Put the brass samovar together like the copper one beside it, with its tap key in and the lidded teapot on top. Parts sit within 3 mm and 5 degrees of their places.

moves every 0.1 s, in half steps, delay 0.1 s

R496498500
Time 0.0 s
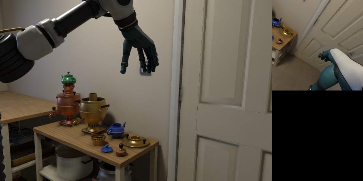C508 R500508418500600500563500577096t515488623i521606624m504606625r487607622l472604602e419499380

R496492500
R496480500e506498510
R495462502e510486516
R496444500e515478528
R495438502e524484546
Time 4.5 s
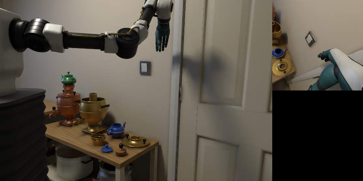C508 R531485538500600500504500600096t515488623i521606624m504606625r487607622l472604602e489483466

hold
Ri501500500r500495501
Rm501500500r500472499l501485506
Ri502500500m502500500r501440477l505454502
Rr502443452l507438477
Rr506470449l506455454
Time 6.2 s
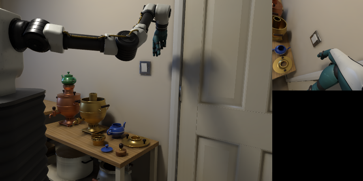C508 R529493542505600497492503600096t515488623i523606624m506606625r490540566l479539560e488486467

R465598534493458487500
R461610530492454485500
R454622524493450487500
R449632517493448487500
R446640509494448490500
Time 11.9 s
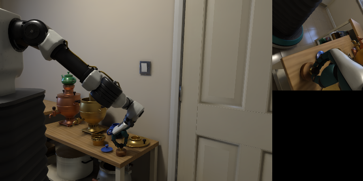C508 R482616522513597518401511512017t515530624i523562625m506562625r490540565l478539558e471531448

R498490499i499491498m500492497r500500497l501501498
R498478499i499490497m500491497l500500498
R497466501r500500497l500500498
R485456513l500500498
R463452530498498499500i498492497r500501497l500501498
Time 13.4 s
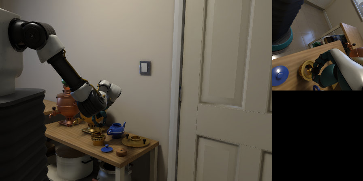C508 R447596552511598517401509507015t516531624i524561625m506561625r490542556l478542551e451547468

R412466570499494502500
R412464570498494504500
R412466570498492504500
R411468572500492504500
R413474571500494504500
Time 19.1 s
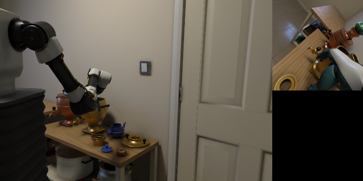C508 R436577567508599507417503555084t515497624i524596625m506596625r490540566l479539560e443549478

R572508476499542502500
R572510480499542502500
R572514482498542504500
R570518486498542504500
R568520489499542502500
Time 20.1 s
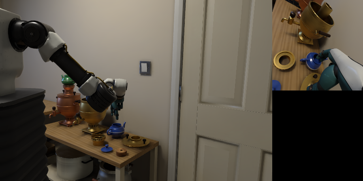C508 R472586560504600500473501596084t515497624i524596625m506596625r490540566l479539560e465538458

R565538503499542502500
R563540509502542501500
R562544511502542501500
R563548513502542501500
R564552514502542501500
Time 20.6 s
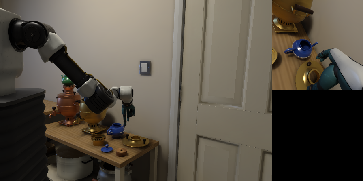C508 R488596561501600499509500600084t515497624i524596625m506596625r490540566l479539560e462541461

R559552516502538501500
R550550516502532501500
R528532512500520500500
hold
hold
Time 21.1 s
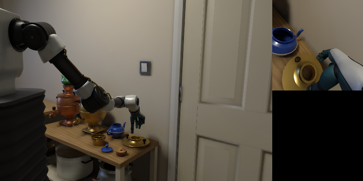C508 R502608564499600500537500593084t515497624i524596625m506596625r490540566l479539560e455543473

R498494499
R498496499501500498500
R498496499
hold
hold
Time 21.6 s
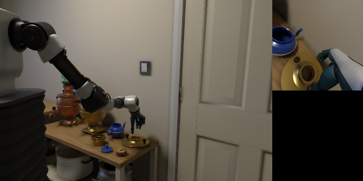C508 R502609565500600500538500593084t515497624i524596625m506596625r490540566l479539560e455543473

R497516501
R496536503
R496552503
R496548503
R497538501
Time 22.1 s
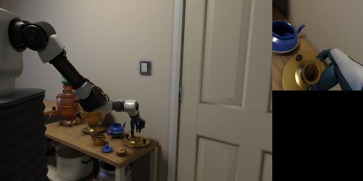C508 R502616565500600500538500593084t515497624i524596625m506596625r490540566l479539560e452544477

R496526498
R498510499
hold
hold
hold
R498496499t500506500i499494500m500494500
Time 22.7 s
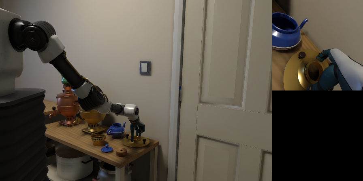C508 R501621565500600500538500593084t515497624i524596625m506596625r490540566l479539560e450544482

R498498499t500512500i499488500m500488500
R498498499t500512500i500488500m500488500
Rt500507500i500496500m500494500
Rt500510500i500497500m500497499r500500499l500501499
Rt501523499i499491500m500492498r500500497l500500497
Rt502533496i499485499m500486497
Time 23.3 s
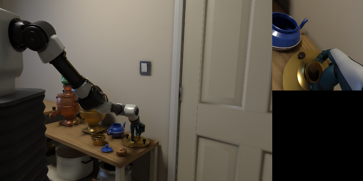C508 R502622566500600500538500593068t515505624i524587625m506587626r490540566l479539559e450544482

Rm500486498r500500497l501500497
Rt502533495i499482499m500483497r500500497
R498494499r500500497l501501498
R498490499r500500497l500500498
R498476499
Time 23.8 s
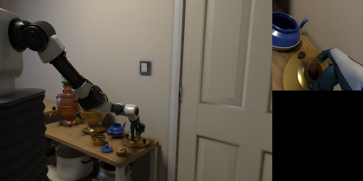C508 R502622566500600500538500593065t515507625i524587625m506587625r491540561l479539555e450544482

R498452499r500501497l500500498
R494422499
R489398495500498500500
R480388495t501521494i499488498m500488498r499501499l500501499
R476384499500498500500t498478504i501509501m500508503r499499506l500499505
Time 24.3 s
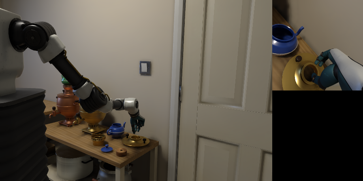C508 R501609565500600500537500593021t517535621i523571625m506572622r491541557l479540552e454544474

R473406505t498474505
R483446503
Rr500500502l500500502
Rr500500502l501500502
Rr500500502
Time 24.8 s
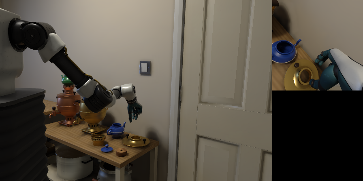C508 R497592566500600500537500593051t515514625i524580626m506580625r490540563l478539558e460541467

R503510499500506500500t500488500i500512500m500512500r500500502
R511530501500514500500t500484500i500516500m500516500l500501501
R517550502500524500500
R521560504500530500500
R517562502500530500500m500502500
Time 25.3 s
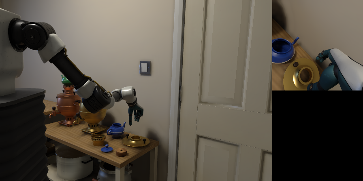C508 R499597566500600500544500590080t515499625i524595626m506595625r490540566l479539560e457543470

R511556501500526500500
R504536500501518498500
hold
hold
hold
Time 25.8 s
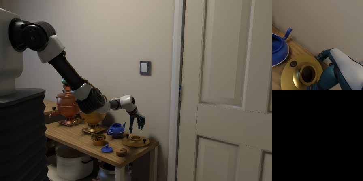C508 R502609567500600500560500580084t515497625i524596626m506596625r490540566l479539560e450545477

hold
R496518498
R496538498
R496550498
R498546499
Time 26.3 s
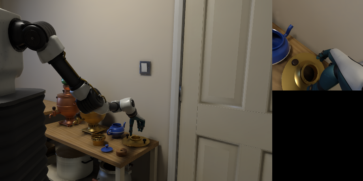C508 R502614566500600500560500580084t515497625i524596626m506596625r490540566l479539560e449546478

R496538498498500499500
R496526498
hold
hold
R498496499
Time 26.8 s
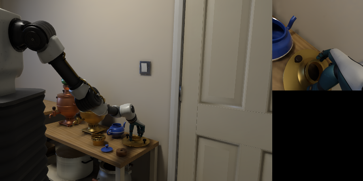C508 R502622566500600499560500580084t515497625i524596626m506596625r490540566l479539560e446545484

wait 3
Rt500511500i500489500m500488500
R498498499
Rt500510500i500489500m500488500
Rt500503500i500499500m500498499
Rt501517500i499494500m500494499r500501498l500500498
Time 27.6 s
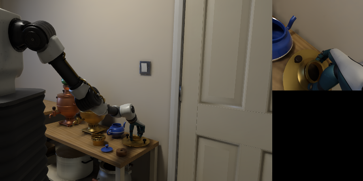C508 R502622567500600499560500580068t515504624i524587626m506587626r490540566l479539560e445545484

Rt502529498i499488500m500488498r500500497
Rt502533496i499486499m500485497r500500497l501500497
Rt502533495i499484499m500483497r500500497
Ri499483499r500500497l501501498
R498494499r500500497l501500498
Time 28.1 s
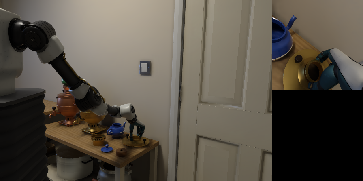C508 R502622566500600499560500580066t515506625i524587626m506587625r490540562l479539556e445545484

R498490499r500500497l500500498
R498476499
R498454499r500501497l500500498
R495424497501502498500
R490396493500504500500l500501498
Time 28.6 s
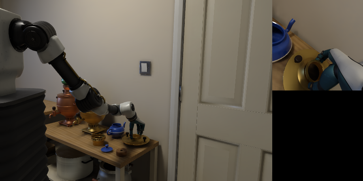C508 R502617566500600499560501580065t515506625i525587626m506587625r490540558l479540553e447546482

R481382493500506500500
R473378496500506500500r500501499l500501499
R462384501500506500500
R452386507500504500500
R443392516r499502499l500501499
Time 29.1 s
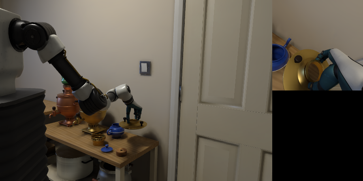C508 R496591566501600500564500577065t515506625i525586626m506587625r490541556l478541552e453545470

R434396525500502500500
R429402534
R427406540
R425412543
R423418547
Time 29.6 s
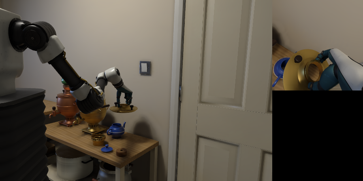C508 R480568573501600500565500576065t515506625i525586626m506587625r490543556l478542551e449546478

R419422551500498500500
R417428555500496500500
R416434557
R415440558500496500500
R412446564
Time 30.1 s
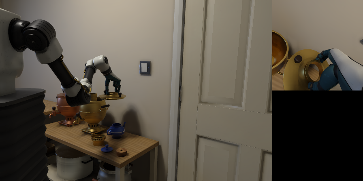C508 R461551586501600500564500577065t515506625i525586626m506587625r490543556l478542551e431544498

R411456567500496500500
R408466568
R407478570500496500500
R410494569
R413508566
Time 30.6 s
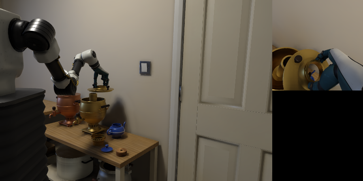C508 R439544603501600499561500579065t515506625i525586626m506587625r490543556l478542551e410535514

R426518555502498501500
R445520539
R466514523
R484504510
hold
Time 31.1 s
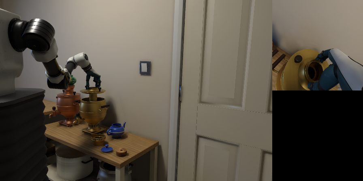C508 R425549614500600499561500580065t515506625i525586626m506587625r490543556l478542551e400528520

hold
hold
R500496496
R501502494500502500500
R501514494
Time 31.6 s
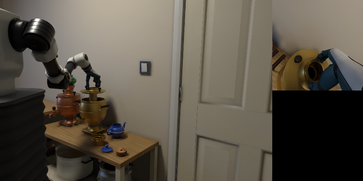C508 R425549614500600500561500580065t515506625i525586626m506587625r490543556l478542551e399527520

R499526497
R499534497
R499536497
R499536497
R496534498501500498500
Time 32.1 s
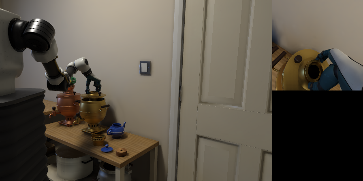C508 R426558614500600499561501579065t515506625i525586626m506587625r490543556l478542551e400530518

R496526498
R497518496
R499506497
hold
hold
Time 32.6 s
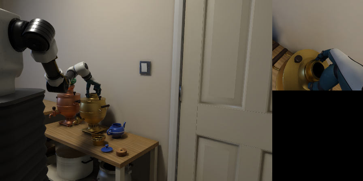C508 R426564614501600500561500579065t515506625i525586626m506587625r490543556l478542551e400532516

Rt500517499i498492500m500491499
Rt499500500i500499500m500499500
R499494497t500498500i500502500m500502500
R497492496t500497500i500504500m500504500
R497480496t500491500i500511500m500510500r500499502l500499501
R501470494t500483498i500517499m500518500r501496504l501497503
R521466479500498500500t500487498m500514500r500499505l501499504
R545474455500496500500i499506499r500499503l501498504
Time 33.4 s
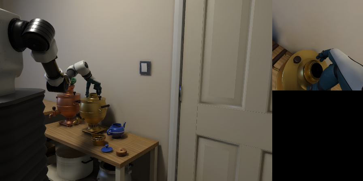C508 R426561614501600500561500579091t515493624i525600625m507599626r490541558l478541552e400531517

R565484432500494500500t500499500r500501505l501499505
R573492420500490500500
R572504413500486500500
R568514409500484500500r500500502l500500501
R560526407498482499500l500500501
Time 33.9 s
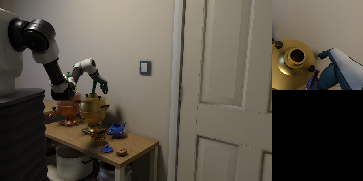C508 R441558599501600500556499583096t515487623i524606624m507606625r490541564l479539558e411542507

R553534408498478499500r500499501
R541548409499476502500r500499501
R529560410499474502500
R516572414500472500500
R503580421500472500500
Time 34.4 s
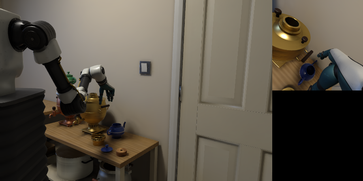C508 R453569576500600500540500592096t515487623i524606624m507606625r490540566l479539559e430553482

R489590432500474500500
R477594444499476502500
R466598456500480500500
R461596467500482500500
R460586478500486500500
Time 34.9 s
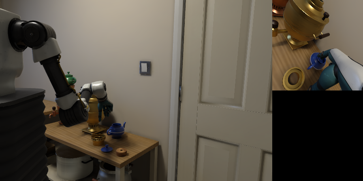C508 R451591561500600500519500598096t515487623i524606624m507606625r490540566l479539559e435556459

R464568487500490500500
R479540494
hold
hold
hold
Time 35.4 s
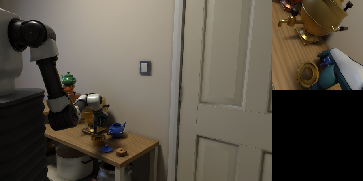C508 R444605557501600500512500599096t515487623i524606624m507606625r490540566l479539559e427559455

hold
hold
hold
R496498503
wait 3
R498516499
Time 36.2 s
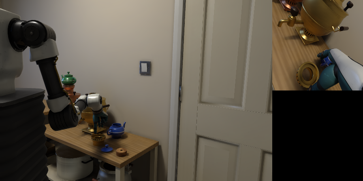C508 R444606558500600500512500599096t515487623i524606624m507606625r490540566l479539559e427559455

R498538499
R498552499
R498548499
R498538499
R497526501
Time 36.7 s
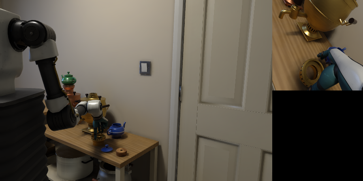C508 R444615557500600500512500599096t515487623i524606624m507606625r490540566l479539559e425560456

R499512502
hold
hold
hold
R498498499t500512502i500488501m500488500
R498500499
